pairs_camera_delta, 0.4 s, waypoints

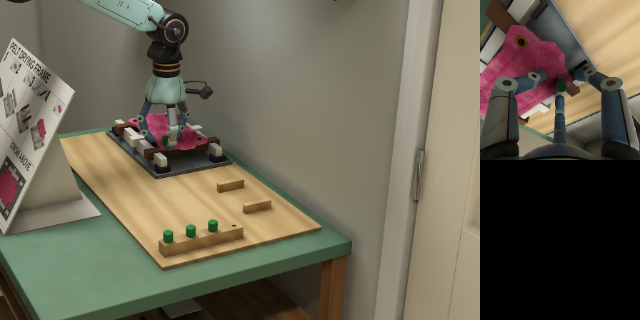R -164 -48 1783, -4 92 39, -65 27 -71, 52, tips 0 -33 147, 30 17 147, -30 17 147. Base. Camera 732, 3 -92 -39

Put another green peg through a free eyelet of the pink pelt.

position x=+1 y=-20 z=-11 rotation rx=-0.1 ry=+0.0 rz=+0.1 thumb thumb_x=+0 thumb_y=+0 thumb_z=+0 index index_x=+0 index_y=+0 index_z=+0 middle middle_x=+0 middle_y=+0 middle_z=+0 | base forward=+0 left=+0 turn_left=+0.0
